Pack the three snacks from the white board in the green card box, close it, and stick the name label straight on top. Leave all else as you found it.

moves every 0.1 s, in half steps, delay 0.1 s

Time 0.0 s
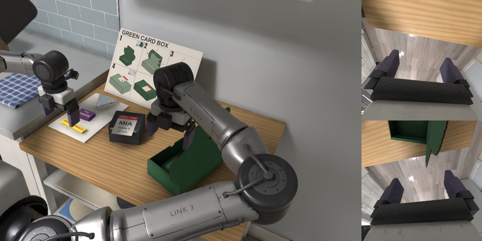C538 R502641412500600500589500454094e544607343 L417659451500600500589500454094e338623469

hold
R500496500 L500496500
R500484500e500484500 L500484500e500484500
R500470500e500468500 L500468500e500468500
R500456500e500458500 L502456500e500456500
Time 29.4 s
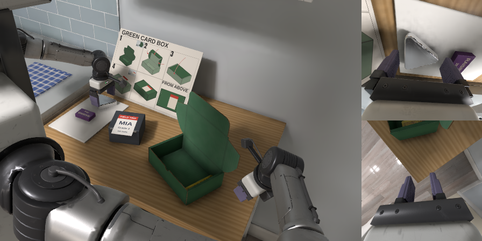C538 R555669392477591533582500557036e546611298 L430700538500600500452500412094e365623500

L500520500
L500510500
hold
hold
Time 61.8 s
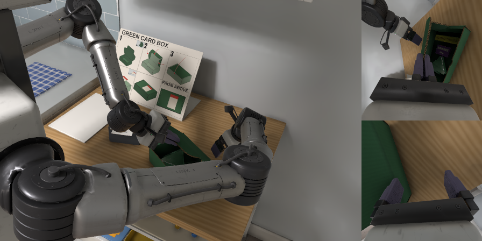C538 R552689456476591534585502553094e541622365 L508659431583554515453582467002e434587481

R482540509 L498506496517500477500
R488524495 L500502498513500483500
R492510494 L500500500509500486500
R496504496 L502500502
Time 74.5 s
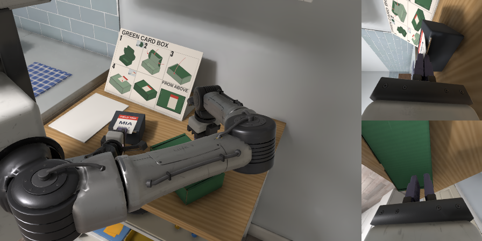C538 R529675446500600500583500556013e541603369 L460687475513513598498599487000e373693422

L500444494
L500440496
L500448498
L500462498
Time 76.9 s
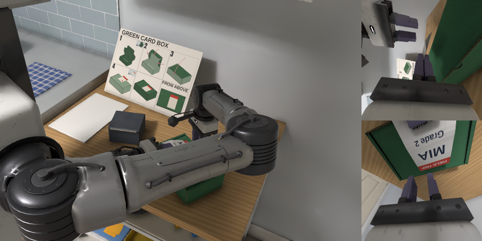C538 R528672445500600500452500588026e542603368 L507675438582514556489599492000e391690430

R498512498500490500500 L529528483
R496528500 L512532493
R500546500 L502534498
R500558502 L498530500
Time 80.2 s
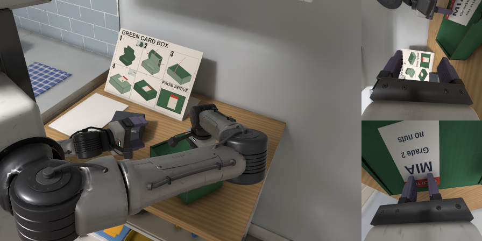C538 R528691445500600500446500584026e540613370 L482665447583514554488599492080e370688442

R494484496
R469484481
R447496466e511488480
R459514470e504498492
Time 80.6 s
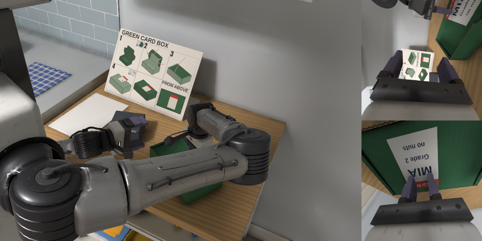C538 R524689442500600500445500584026e541612369 L482665447583514554488599492080e370688442

R484522489
R498516500
R500508502
hold
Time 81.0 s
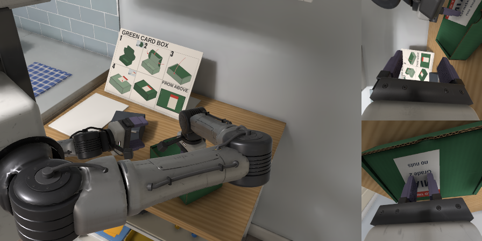C538 R520691439500600500446500584026e541612368 L482665447583514554488599492080e370688442

R500506500
R500496500
R494484496
R469484481
R447496466
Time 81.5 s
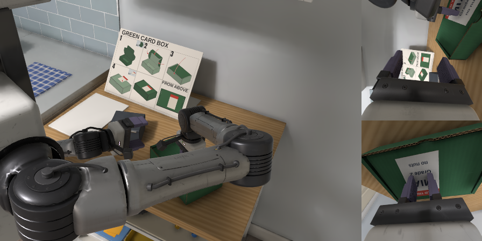C538 R517689438500600500445500584026e542611367 L482665447583514554488599492080e370688442

R459514472
R484524489
R500518500
hold
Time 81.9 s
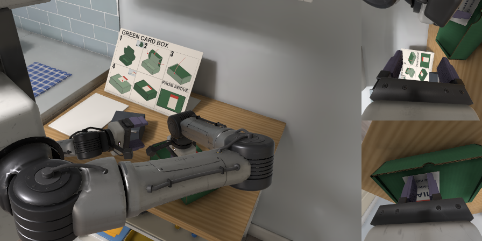C538 R512692434500600500446500584026e542612366 L482665447583514554488599492080e370688442

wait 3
R500498500
R502484498500500502540e504484496
R506462492500500502540
R515444483500500500540
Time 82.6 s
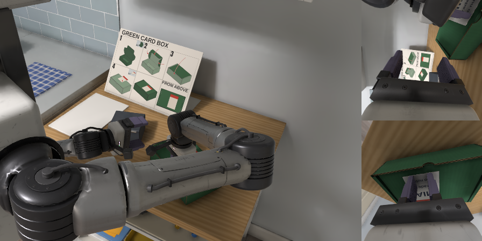C538 R512690434500600500446500584026e542611365 L481665447583514554488599492080e370688442

R524434465500498500540
R534430447500498500540
R547430430500500500540
R554436420498500500533e524452407
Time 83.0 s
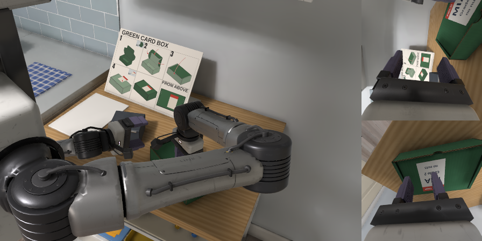C538 R517677427500600501445499583047e547603356 L482665447583514554488599492080e370688442

R549444424
R543452436
R530468455
R519480471
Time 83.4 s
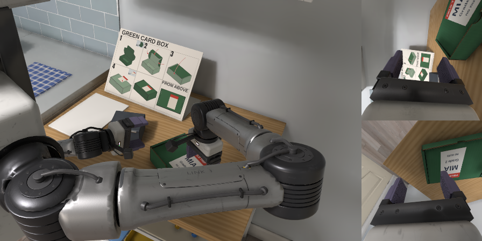C538 R527664411500600500445500583080e551594336 L482665447583514554488599492080e370688442

R511490486
R504496494
hold
hold
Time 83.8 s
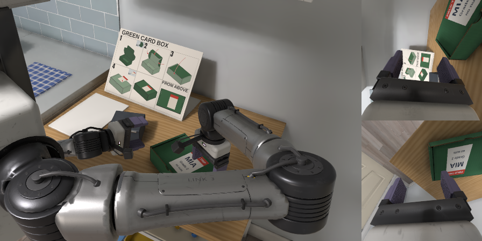C538 R530661407500600500445500583080e551593331 L482665447583514554488599492080e370688442

hold
hold
hold
hold
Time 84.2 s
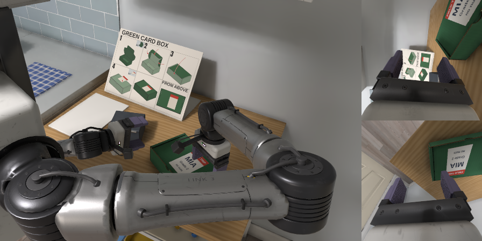C538 R530661407500600500445500583080e551593331 L482665447583514554488599492080e370688442

hold
hold
hold
hold
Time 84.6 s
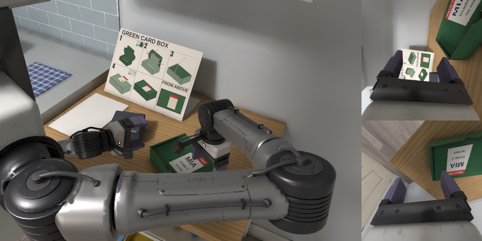C538 R530661407500600500445500583080e551593331 L482665447583514554488599492080e370688442

done
